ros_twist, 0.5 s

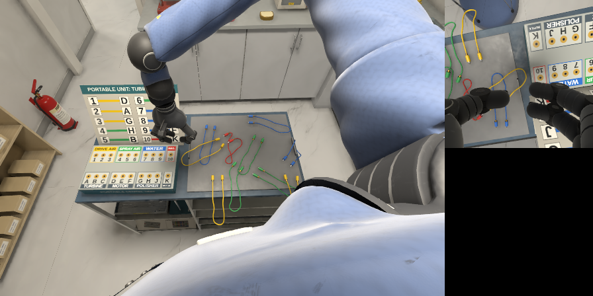R 594 -68 234, -1 0 -100, 61 79 0, 24, tips 0 -24 158, 15 22 159, -15 22 159. Base. Head -25 58. Camera 120 -34 899, 47 -22 -85, -43 -90 0

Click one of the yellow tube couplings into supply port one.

twist: {linear: {x: -0.014, y: -0.050, z: -0.096}, angular: {x: 0.02, y: 0.00, z: 1.29}}
gripper: {position: 0.023}
thumb: {thumb_x: 0.000, thumb_y: 0.000, thumb_z: 0.000}
index: {index_x: 0.000, index_y: 0.001, index_z: 0.002}
middle: {middle_x: 0.000, middle_y: 0.002, middle_z: 0.002}
cmd_vel: {linear: {x: 0.000, y: 0.000}, angular: {z: 0.000}}
head: {pan: 0.00, tilt: 0.00}
